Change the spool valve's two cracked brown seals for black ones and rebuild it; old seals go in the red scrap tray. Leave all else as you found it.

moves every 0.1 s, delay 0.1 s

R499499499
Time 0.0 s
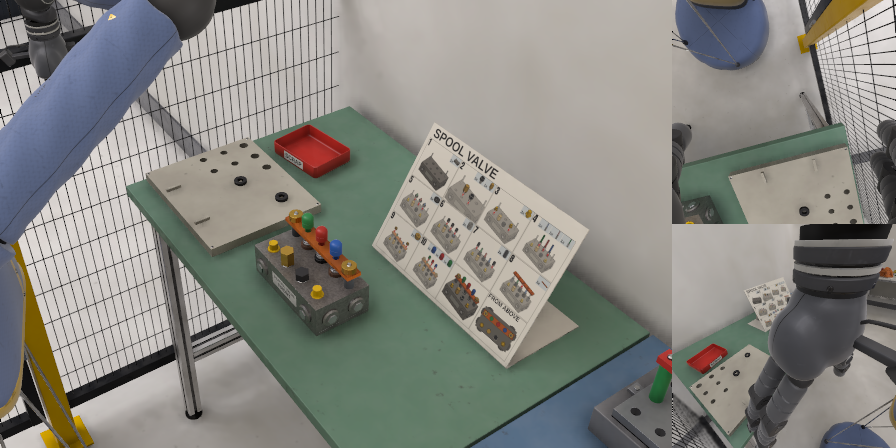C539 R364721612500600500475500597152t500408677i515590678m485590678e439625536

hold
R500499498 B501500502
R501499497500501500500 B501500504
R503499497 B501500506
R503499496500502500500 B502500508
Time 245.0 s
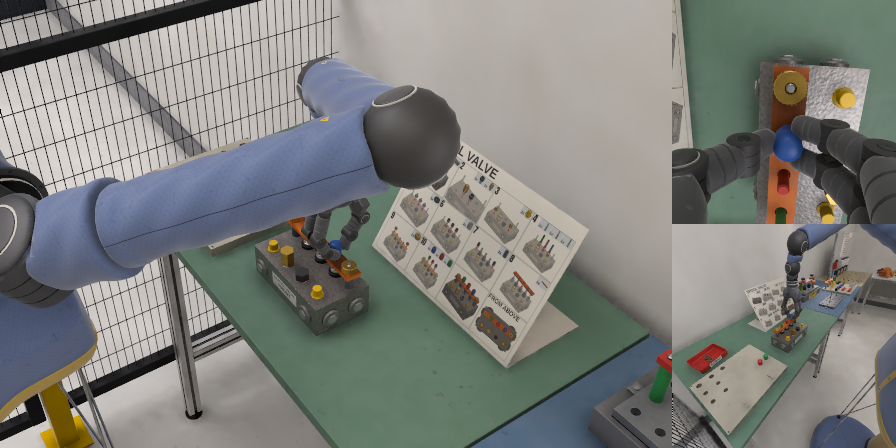C539 R498762562500600500417500444010t500483675i515515677m485516677e518635464

hold
R498505499
R498501499e499500499
R498497500
R498494500
hold
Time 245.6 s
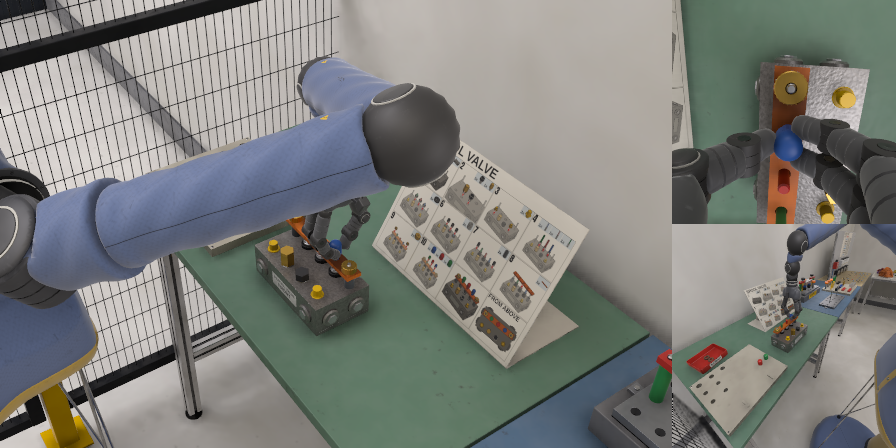C539 R498762562500600500417500444010t500483676i515516677m485516678e518634464

hold
R498495500t500517493i500488495m500485494
Rt500506498i500496499m500495499
Rt500499500i500501500m500501500
Rt500498500i500502500m500502500
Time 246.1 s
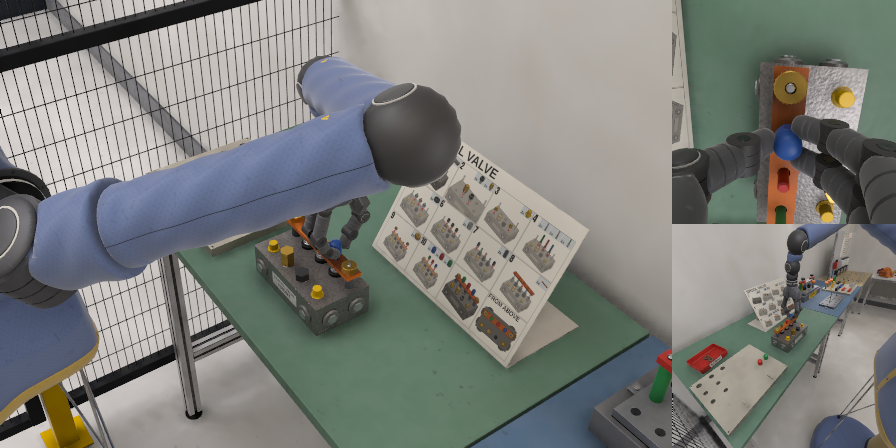C539 R498761562500600500417500444012t500482676i515516678m485517679e517634464

Rt500497499i500503499m500503499
Ri500503499m500503499
hold
hold
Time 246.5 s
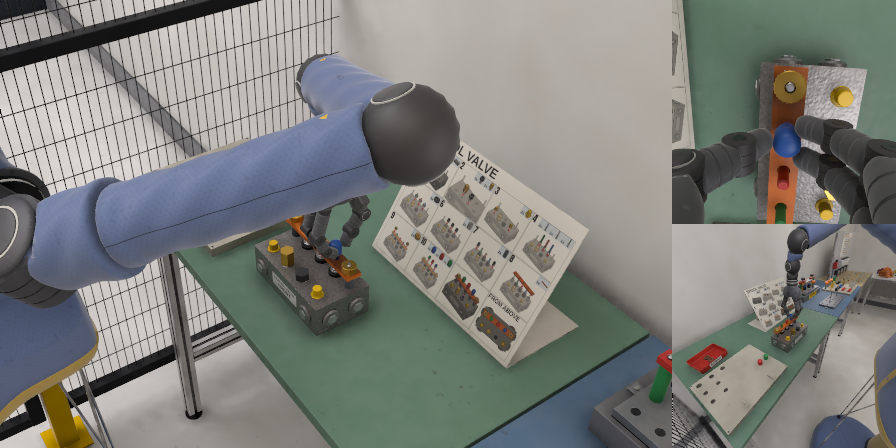C539 R498761562500600500417500444018t500479676i515519677m485520678e517634463

R499498500t500496500i500504500m500505500
R498492500t500496501i500504501
R497485501t500496501i500504501
R492480507
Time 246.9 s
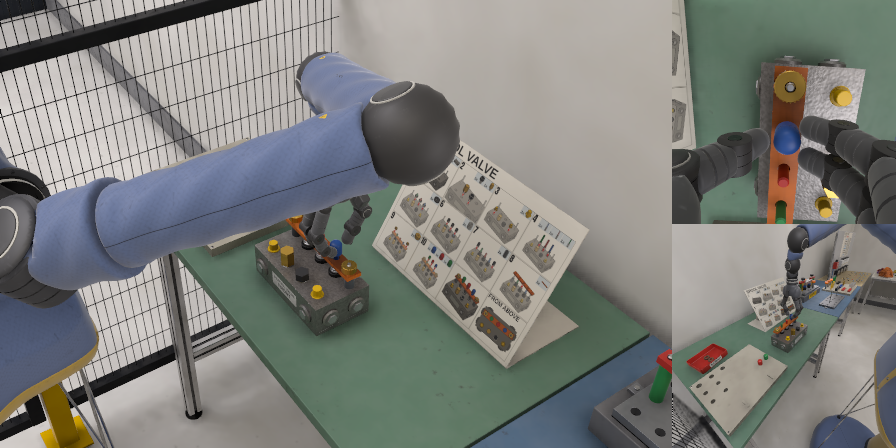C539 R498758562500600500417500444026t500475676i515523678m485525678e517632463

R486480516e495487514
R477489528e497488531
R469498537e499493544
R466504540e499497549
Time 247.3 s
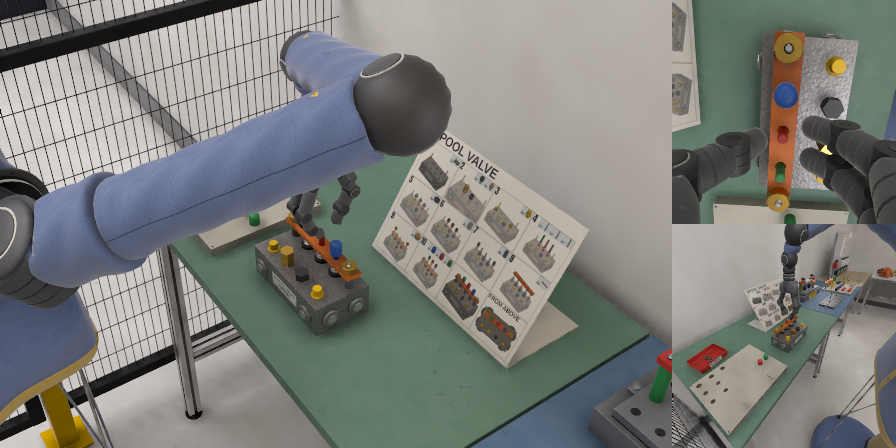C539 R489753573500600500417500444028t500474676i515524678m485525678e515627476

R466504540e497499548
R466505540e496501547
R466507539e495504549
R467511538e495507548
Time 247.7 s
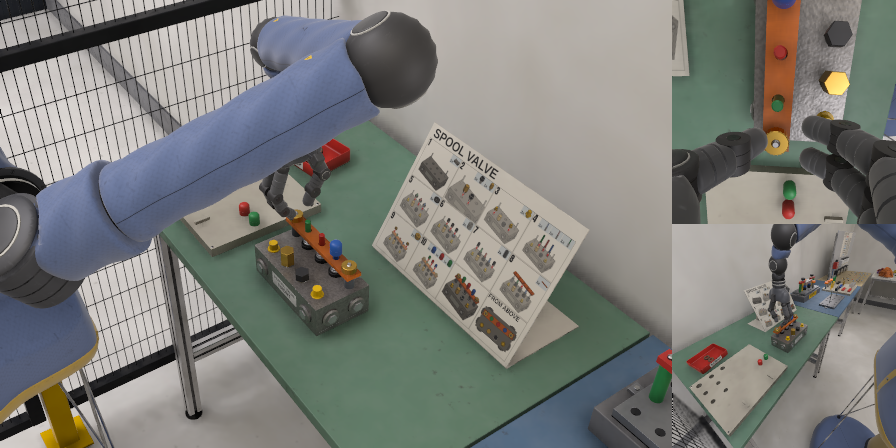C539 R475756590501600499417500444028t500474676i515524678m485525678e512626499

R468516539e495511549
R469519537e494514548
R469522536e493516547
R469523535e491518547
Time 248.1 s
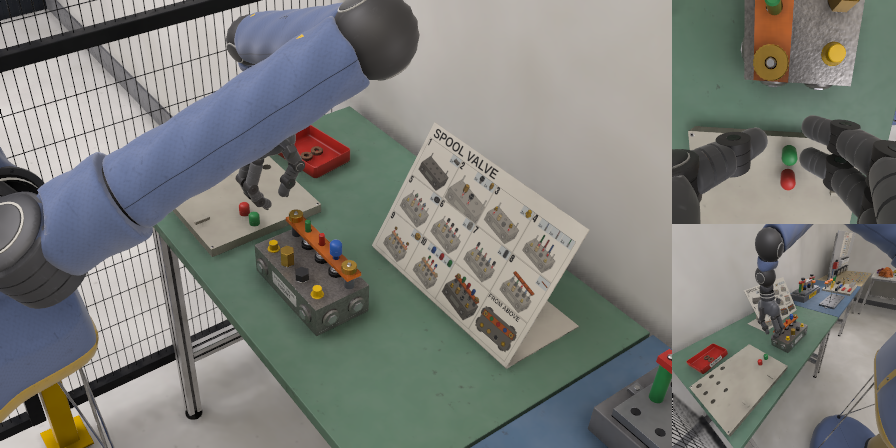C539 R462765607501600499417500444028t500474676i515524678m485525678e508630522

R470522536e490518545
R472520533e489518541
R476518528e490517535
R482513521e493513525
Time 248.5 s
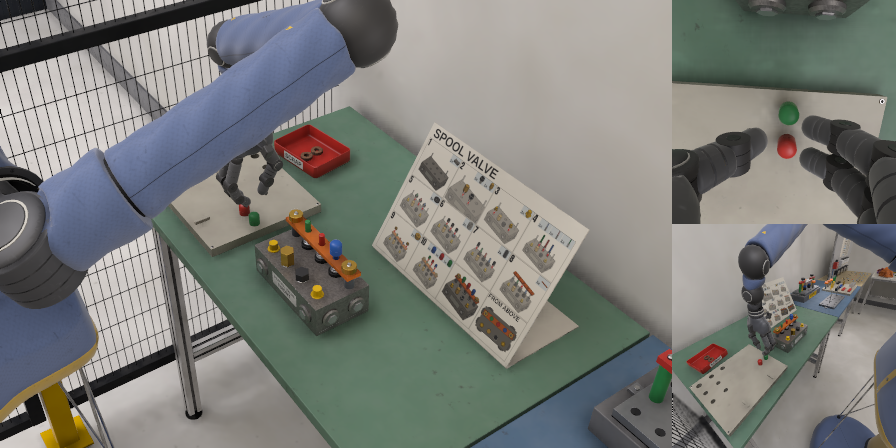C539 R450774621500600499417500444028t500474676i515524678m485525678e502637541

R488508513e496509515
R494503506
R497500501
hold
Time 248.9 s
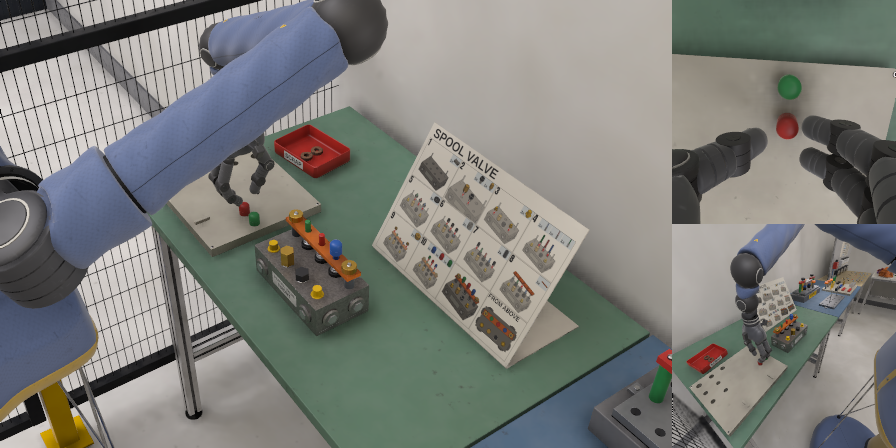C539 R448776625501600500417500444028t500474676i515524678m485525678e501639545

R498499500
hold
hold
R499504500
R499510500
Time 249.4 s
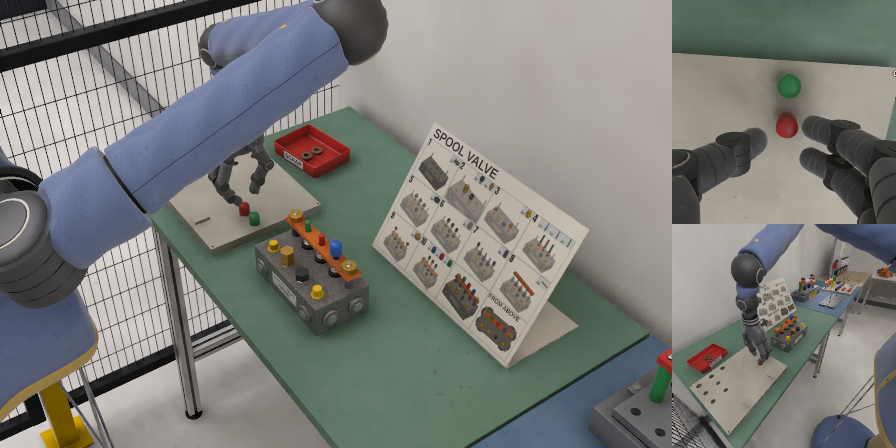C539 R447777625501600500417500444028t500474676i515524678m485525678e501639546

R499517500
R499520500
R499517500
R499511500
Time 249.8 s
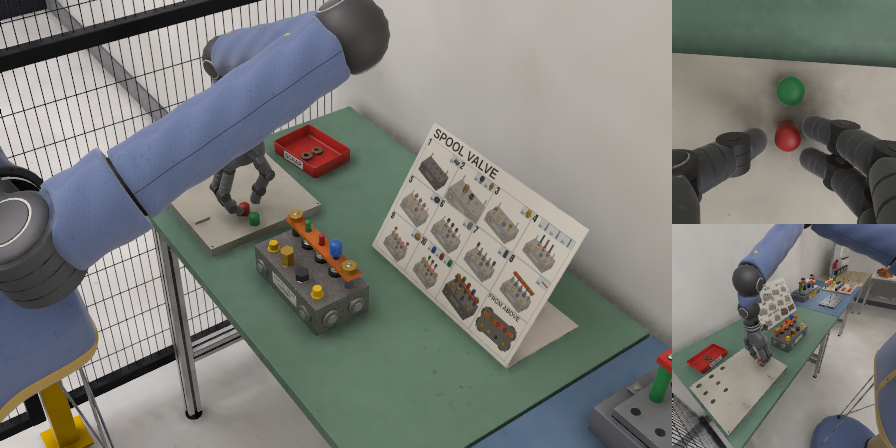C539 R448785624500600500417500444028t500474676i515524678m485525678e502645548

R499504500
hold
hold
Rt500504500i500496500m500496500
Rt500505500i500495500m500495500
